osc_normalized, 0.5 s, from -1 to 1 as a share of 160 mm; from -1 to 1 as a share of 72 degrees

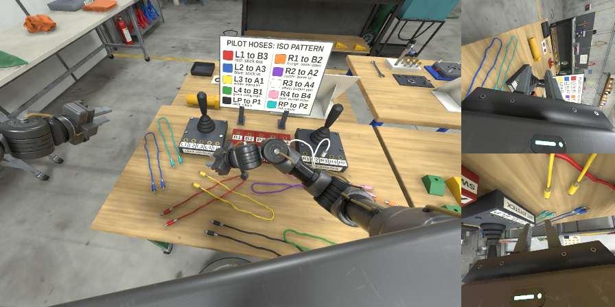R 537 -9 103, 49 56 -67, -82 56 -13, 27. L 635 302 304, 83 -34 -44, 20 -56 81, 27. Base. Head -10 53. Camera 123 -13 692, 59 -11 -80, -18 -98 0

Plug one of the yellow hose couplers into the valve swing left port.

[-0.010, 0.150, -0.232, 0.043, 0.050, -0.042, 0.50, 0.000, 0.000, 0.000, 0.000, 0.000, 0.000, 0.51, 0.000, 0.000, 0.000, 0.000, 0.000]
